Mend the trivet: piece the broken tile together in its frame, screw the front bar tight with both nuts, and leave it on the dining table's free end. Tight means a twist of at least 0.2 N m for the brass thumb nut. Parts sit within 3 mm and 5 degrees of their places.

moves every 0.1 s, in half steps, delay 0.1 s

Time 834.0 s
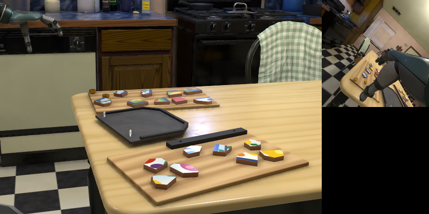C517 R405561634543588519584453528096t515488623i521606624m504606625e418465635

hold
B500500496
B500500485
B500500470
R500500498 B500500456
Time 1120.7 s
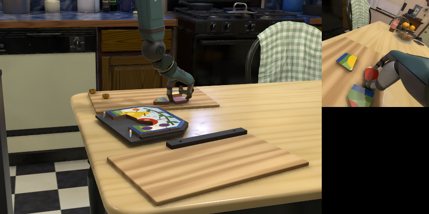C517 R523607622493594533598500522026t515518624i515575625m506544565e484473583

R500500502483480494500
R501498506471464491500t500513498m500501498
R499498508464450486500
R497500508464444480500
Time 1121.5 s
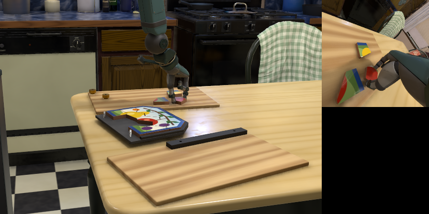C517 R523607623514599490561499579026t516518624i515575625m506545562e481470587

R492502501478448464500
R492502499484460470500
R494496499490474479500
R498484500
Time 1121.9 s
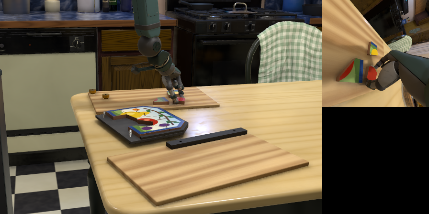C517 R522607623539591486534500594026t516518624i515575625m506545562e480471588

R500464498500502502500
R499440494501512512500
R496430486505524524500
R493436475506540538500
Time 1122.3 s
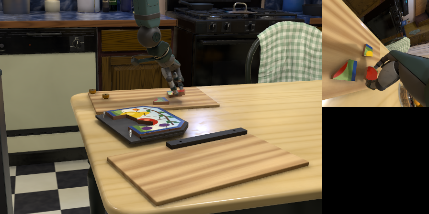C517 R521596622530594484541502591026t515518624i515575625m506545562e481459588

R488456461505554548500
R484476451504560550500
R480492446501564546500
R478498444501566544500
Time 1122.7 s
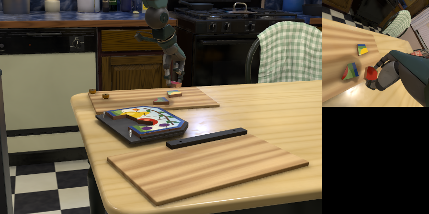C517 R516590612490598483572519566026t515518624i515575625m506545562e483448584

R475502442499568542500
R475502440495568541500
R475502440492570537500
R475502440492572535500
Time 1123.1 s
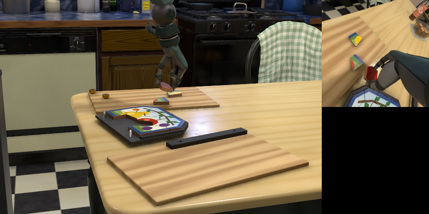C517 R509590601455589496586544524026t515518624i515575625m506545562e487446578

R473502441488572534500
R471502441485572532500
R471504441483572530500
R469504441479572529500
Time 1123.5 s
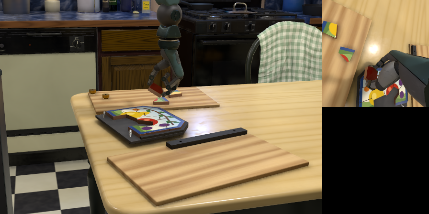C517 R503590589439577517573563473026t515518624i515575625m506545562e490447572

R465502442477570529500
R463502444473570527500
R463502444471570525500
R464500446468568524500
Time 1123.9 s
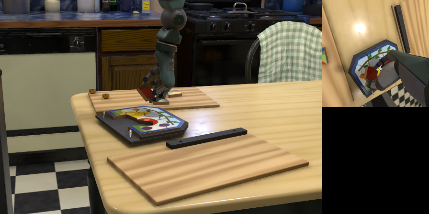C517 R495591576438570536534565432026t515518624i515575625m506545562e494449566

R464498448464566524500
R462500448460566523500
R462502450458564523500
R464504452456560523500
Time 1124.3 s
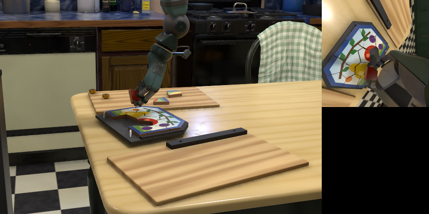C517 R488591565447572545484544411026t515518624i515575625m506545562e497452560

R467512455454556521500
R472526463452552522500
R479532472456542519500
R486528483469526514500
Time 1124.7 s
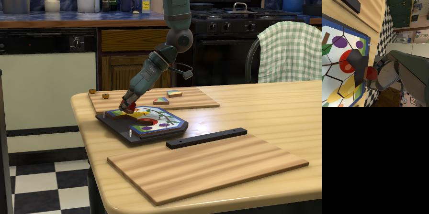C517 R482595556451578539447509416026t515518624i515575625m506545562e498464556

R493518493483514506500
R498508498492506503500
hold
hold
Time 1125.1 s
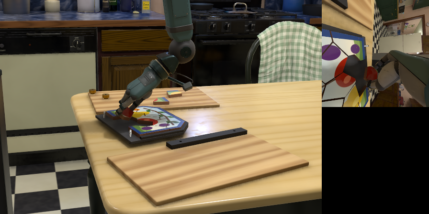C517 R481598555451580535441500419026t515518624i515575625m506545562e498468555

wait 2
R498502500
R498506500
R498514500
R496522500
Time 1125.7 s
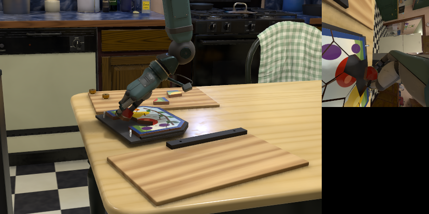C517 R481599555451580535441500419026t515518624i515575625m506545562e498470555

R498528500
R500528500
R500522500
R500514500502500500500
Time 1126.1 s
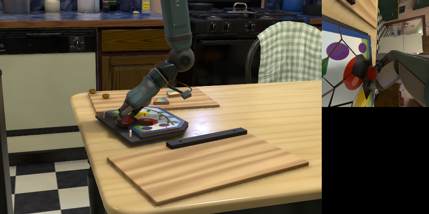C517 R480605555451580535441500419026t515518624i515575625m506545562e497476555

R502508500504496504500
R502506498507494511500t500509499i501490499
R502504498508494513500t500503500i500497500
R502500500507494509500t500499500i500501500
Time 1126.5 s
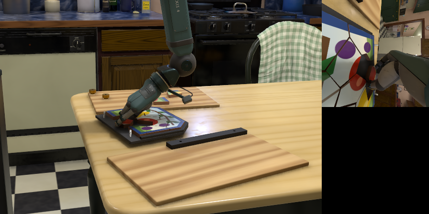C517 R481606555445575537444500417027t515518624i515575626m506545562e496480554

R500500500t500497500i500503500
Rt500496500i500504500
hold
Rm500499503
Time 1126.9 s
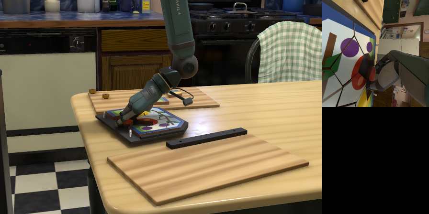C517 R481606555443573537445500416033t515514624i515579626m506545562e496481554

R500494500i500501500m500499506
R500486500m500500507
R500482500500500498500m500500506
R498482500497502490500m500500506
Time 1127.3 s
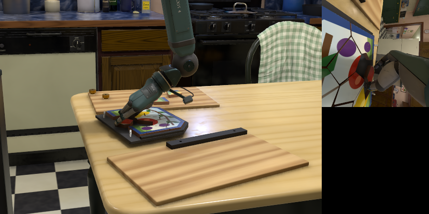C517 R481604555444574537445501416033t515513624i515580626m506544570e497478554

R496486504493508475500
R491488511487512459500
R488490515482518452500
R486490520482524450500
